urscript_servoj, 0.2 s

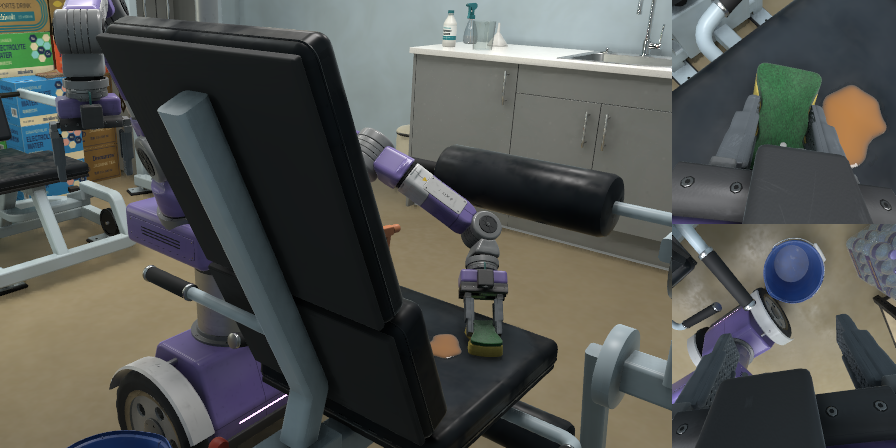R joints 13 -9 -23 97 -20 79 -11, 247 -473 948, 1 0 -100, -40 -92 0, 94. L joints -12 91 -60 48 -76 -60 73, 703 79 593, 43 -59 -68, -80 -60 0, 45. Torso joints 13. Camera 1269 -1045 1257, -61 71 -34, 76 66 2
servoj([0.2240, -0.1638, -0.4086, 1.6994, -0.3460, 1.3845, -0.1972]) # right
rq_move(0) # right
servoj([-0.2062, 1.5827, -1.0394, 0.8372, -1.3181, -1.0390, 1.2790]) # left
rq_move(133) # left
set_torso([0.013])

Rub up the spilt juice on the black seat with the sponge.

servoj([0.2237, -0.1604, -0.4084, 1.6976, -0.3457, 1.3845, -0.1962]) # right
servoj([-0.1743, 1.6209, -1.0392, 0.7573, -1.3252, -1.0190, 1.3138]) # left
rq_move(141) # left
